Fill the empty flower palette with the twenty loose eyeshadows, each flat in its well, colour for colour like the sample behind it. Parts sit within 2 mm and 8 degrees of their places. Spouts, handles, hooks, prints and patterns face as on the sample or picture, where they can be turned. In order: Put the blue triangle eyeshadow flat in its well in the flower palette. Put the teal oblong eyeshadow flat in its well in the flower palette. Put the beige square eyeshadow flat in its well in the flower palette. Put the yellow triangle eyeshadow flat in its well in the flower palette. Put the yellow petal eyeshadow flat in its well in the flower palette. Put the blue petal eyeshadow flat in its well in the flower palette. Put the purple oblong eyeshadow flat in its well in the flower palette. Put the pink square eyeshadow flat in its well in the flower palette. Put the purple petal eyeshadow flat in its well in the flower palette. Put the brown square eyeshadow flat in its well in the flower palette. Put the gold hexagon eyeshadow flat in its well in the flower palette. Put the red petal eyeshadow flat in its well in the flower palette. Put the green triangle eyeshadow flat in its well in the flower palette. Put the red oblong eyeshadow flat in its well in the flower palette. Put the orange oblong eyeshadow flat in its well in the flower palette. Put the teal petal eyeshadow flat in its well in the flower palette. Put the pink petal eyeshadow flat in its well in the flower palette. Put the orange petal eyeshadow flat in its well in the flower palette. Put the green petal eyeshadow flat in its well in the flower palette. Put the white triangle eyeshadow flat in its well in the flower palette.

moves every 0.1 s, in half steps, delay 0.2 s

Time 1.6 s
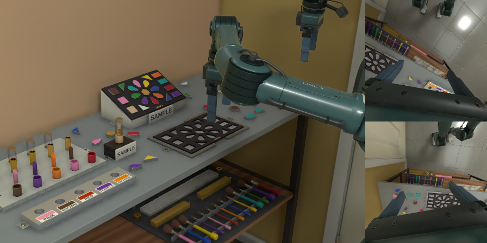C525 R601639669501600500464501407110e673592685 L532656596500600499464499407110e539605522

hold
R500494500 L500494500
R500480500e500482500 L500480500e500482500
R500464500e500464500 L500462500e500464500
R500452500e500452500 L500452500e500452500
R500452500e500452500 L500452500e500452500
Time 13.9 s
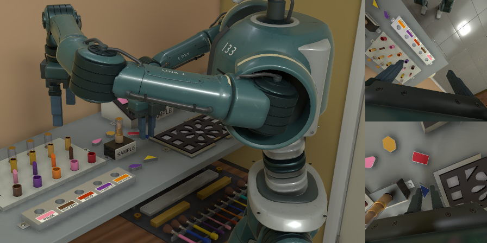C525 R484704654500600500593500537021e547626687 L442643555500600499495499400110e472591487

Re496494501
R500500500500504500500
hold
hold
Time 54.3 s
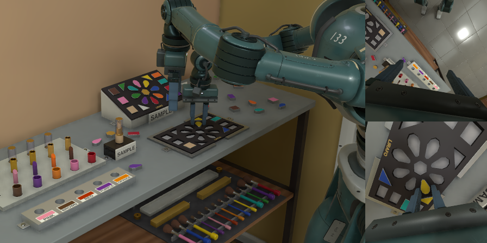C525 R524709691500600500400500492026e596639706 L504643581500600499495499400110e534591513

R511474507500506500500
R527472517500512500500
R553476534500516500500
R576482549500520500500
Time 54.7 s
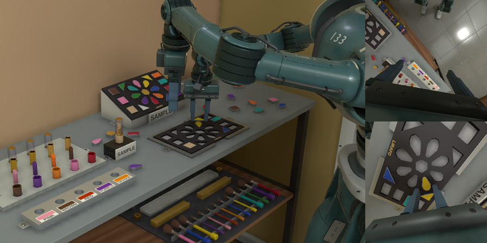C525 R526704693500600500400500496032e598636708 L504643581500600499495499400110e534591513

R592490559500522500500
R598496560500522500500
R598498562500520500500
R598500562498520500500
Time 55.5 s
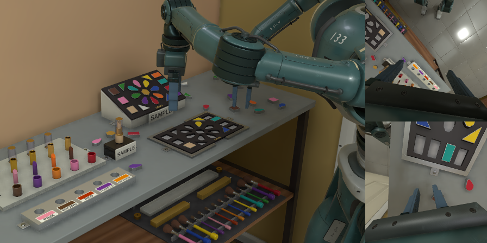C525 R565702717500600500403500526032e617592714 L504643581500600499495499400110e534591513

R599502563500522498500e524462488
R598502562500522498500
R594506561500520500500
R587512555500520500500
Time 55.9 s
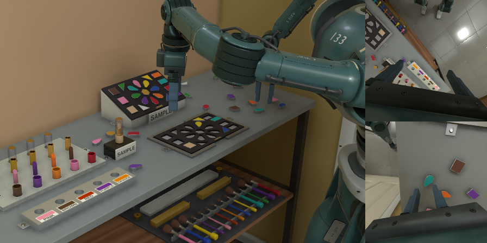C525 R586702730500600500409500541032e622583711 L504643581500600499495499400110e534592513

R564516541500518500500
R539518525500516500500
R518512511
hold
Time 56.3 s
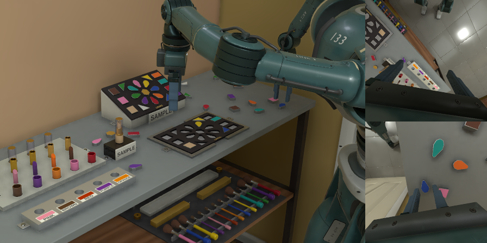C525 R600704739499600500415499552032e626584711 L504643581500600499495499400110e534591513

R500502500
hold
R500504500
R498514500
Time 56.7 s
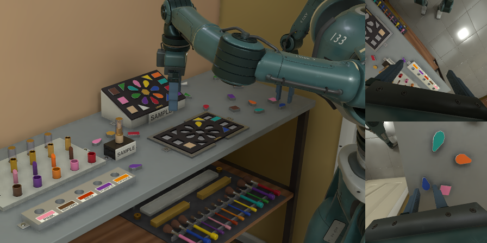C525 R601705739499600500415499553032e626585711 L504643581500600499495499400110e534591513

R499526498500502500497
R499524498
R500512500
R500502502500500500497
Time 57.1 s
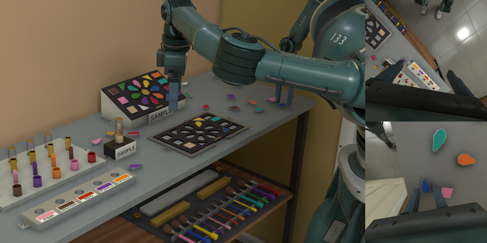C525 R601709739500600500416500554029e625588713 L504643581500600499495499400110e534591513

hold
R500500500500500500497
hold
R500500500500500500497
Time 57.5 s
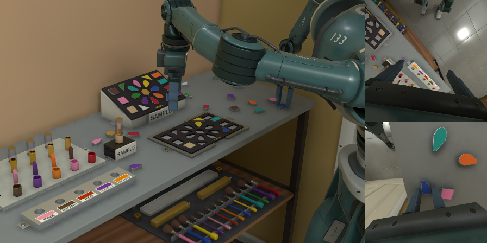C525 R601710739500600500416500554023e625588713 L504643581500600499495499400110e534591513

hold
R500500500500500500497
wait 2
R500486500
R498472500
R489468493
R476474479500502500500
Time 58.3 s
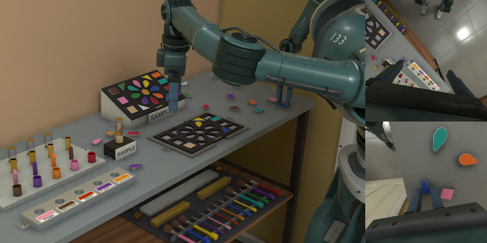C525 R601708739500600500416500554022e625586712 L504643581500600499495499400110e534591513

R456482464500504498500
R435488448499504498500
R421494438498504500500
R416498435500504502500
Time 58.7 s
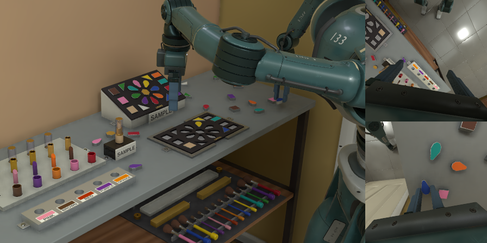C525 R594703734500600500417500556022e622582711 L504643581500600499495499400110e534591513

R414500432500506500500
R414500432500506500500
R414500432
R414498432500504502500
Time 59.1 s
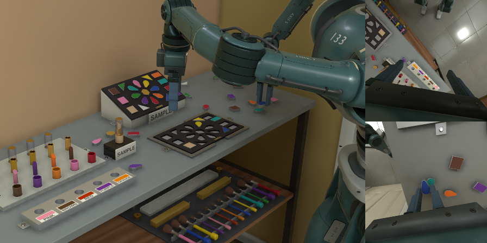C525 R576702720500600500419500558022e615585712 L504643581500600499495499400110e534591513

R414498432500506502500
R414500432498506500500
R412500432500504500500
R414500434500504500500e486656490
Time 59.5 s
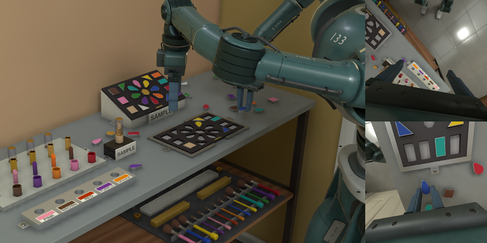C525 R558702706500600500420500561022e614602715 L504643581500600499495499400110e534591513

R419502438500506500500e467642475
R424504441
R446512455500504500500
R466514473
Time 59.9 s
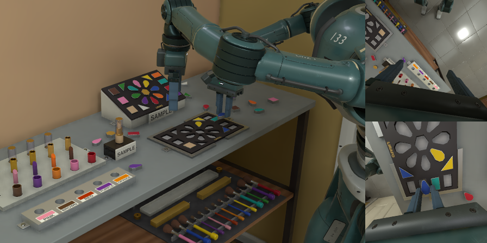C525 R540703693500600500423500564022e609632711 L504643581500600499495499400110e534591513

R485516488
R497514497
R500510500
hold
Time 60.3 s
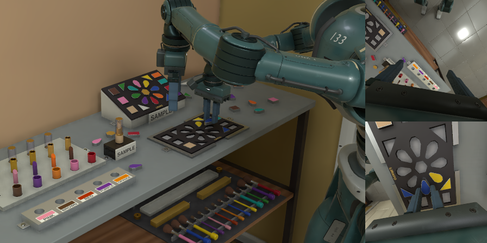C525 R533706688500600500424500564022e604639708 L504643581500600499495499400110e534591513

hold
hold
R500502498500502500500
R500504498
R502508499
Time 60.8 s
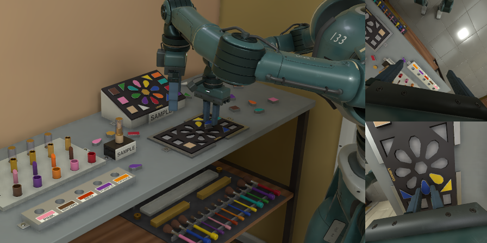C525 R533706688500600500424500565022e605639708 L504643581500600499495499400110e534591513

R502508500
R500510500
R498510500
R500506500
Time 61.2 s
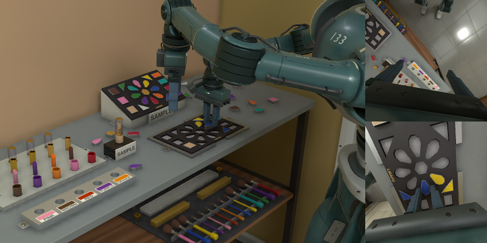C525 R534708688500600500424500565022e605639708 L504643581500600499495499400110e534591513

hold
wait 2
R500500500500500500504
hold
hold
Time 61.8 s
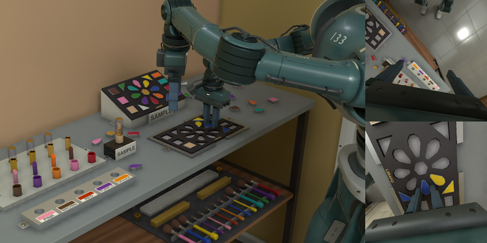C525 R534709688500600500424500565022e605640708 L504643581500600499495499400110e534591513

hold
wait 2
R500492500
R500482502500502500520
R503474511500506500500
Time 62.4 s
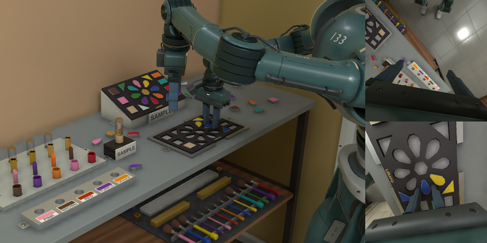C525 R534708688500600500424500565026e605639708 L504643581500600499495499400110e534591513

R508474527500512500500
R517478554500516500500
R526482577500520500500
R530488592500522500500
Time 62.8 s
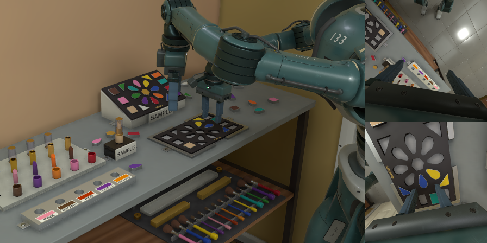C525 R535703693500600500429500570046e607634710 L504643581500600499495499400110e534591513

R530496599500520500500
R532500601500520500500
R532500601500520500500
R532500599500520500500
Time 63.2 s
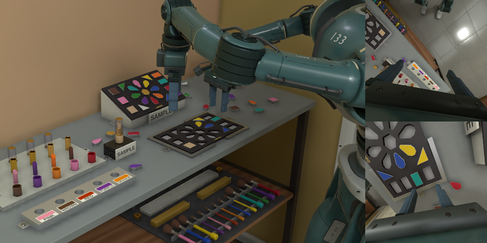C525 R543702716500600500442500582046e613622714 L504643581500600499495499400110e534591513

R532500601500522500500
R532500601500522500500
R530502599500520500500
R529506596500520500500
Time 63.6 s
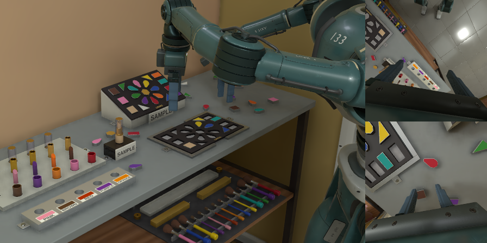C525 R549702734500600499454500589046e614615715 L504643581500600499495499400110e534591513

R528512586500520500500
R521516563500518500500
R512518540502516499500
R506514518
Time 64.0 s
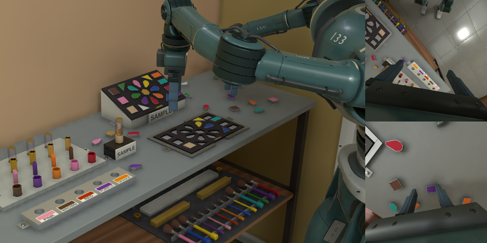C525 R555704752499600499467501594046e613621714 L504643581500600499495499400110e534591513

hold
R500500500500500500500
hold
hold
R498516500
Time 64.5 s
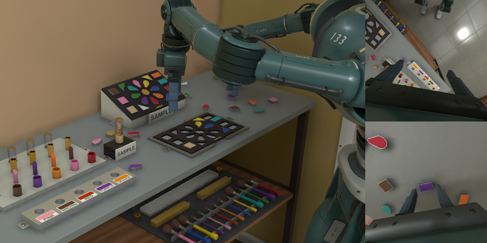C525 R556705754500600500470500596046e613623714 L504643581500600499495499400110e534591513

R499530498500500500497
R499526498
hold
hold
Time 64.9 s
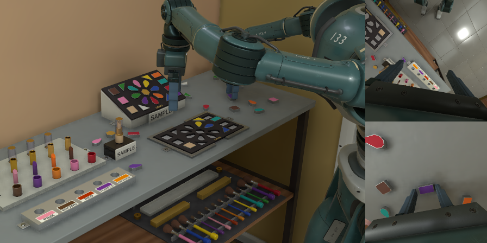C525 R555710754500600500470500596046e612627713 L504643581500600499495499400110e534591513

R500500500
R500500500500500500497
hold
R500500500500500500497
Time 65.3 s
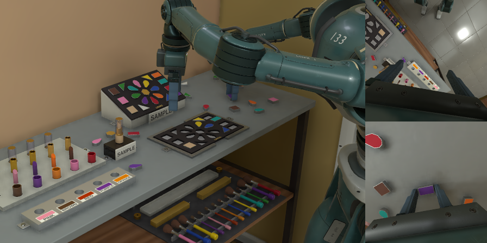C525 R555710754500600500470500596040e611627713 L504643581500600499495499400110e534591513

hold
R500500500500500500497
hold
R500500500500500500497
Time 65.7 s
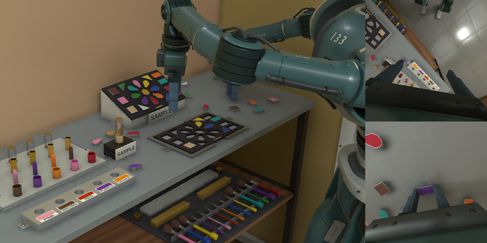C525 R555710754500600500470500596036e611627713 L504643581500600499495499400110e534591513

R500498500
R500486500
R500472498500502500500
R501468490500510500500
R498474475500520500500
R496480450500530500500
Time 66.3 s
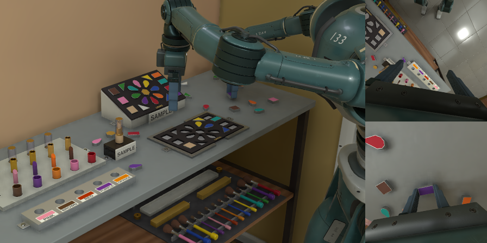C525 R555706754500600500472500596036e613622714 L504643581500600499495499400110e534591513

R497486425500536500500
R497492408500538500500
R496496402498538500500
R497500400498538500500
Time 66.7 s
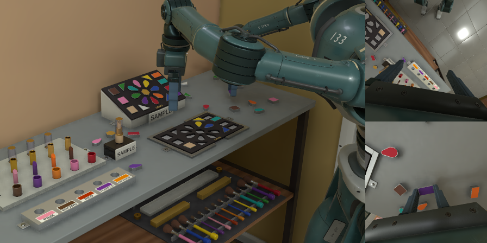C525 R554702739500600501497499600036e615609716 L504643581500600499495499400110e534591513

R497500400498538500500
R496500402498538500500
R496500402498538500500
R496500402500538500500
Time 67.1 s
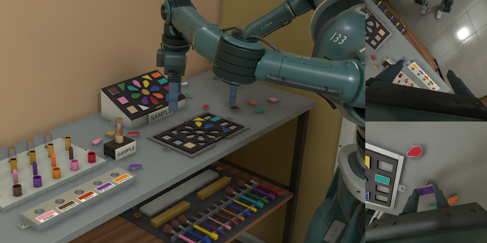C525 R554702721500600500520500598036e614603715 L504643581500600499495499400110e534591513

R496500402500538500500
R497504408498538500500
R497508417498538500500
R496512437500534500500
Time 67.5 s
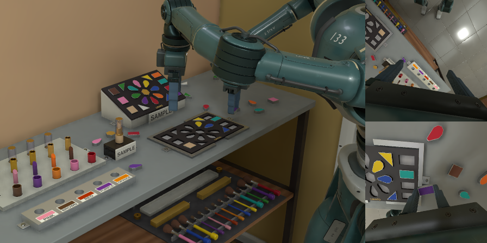C525 R553702700500600500545500589036e615609716 L504643581500600499495499400110e534591513

R496514460500528500500
R499514481500516500500
R501514494
hold
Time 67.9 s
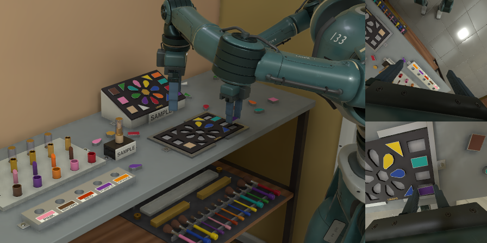C525 R552705689500600500564500577036e615620715 L504643581500600499495499400110e534591513

R500504500
hold
hold
R500502500
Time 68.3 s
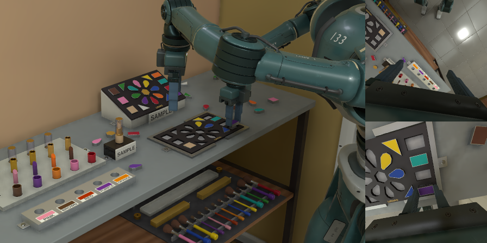C525 R552706688500600500565500576036e615621714 L504643581500600499495499400110e534591513

R500504500500502500500
R500508500
R500508500
R500510500
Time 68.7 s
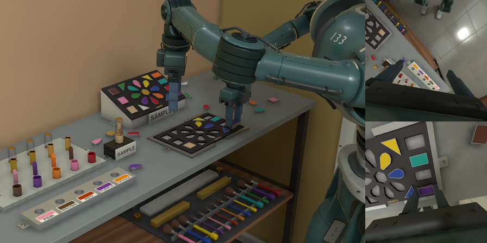C525 R552707688500600500565500576036e615622714 L504643581500600499495499400110e534591513

R500510500
hold
hold
hold
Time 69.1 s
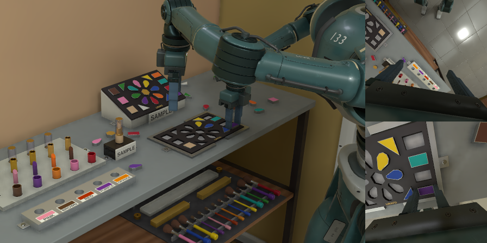C525 R552709688500600500565500576036e616623714 L504643581500600499495499400110e534591513

R500500500500500500503
hold
hold
hold
hold
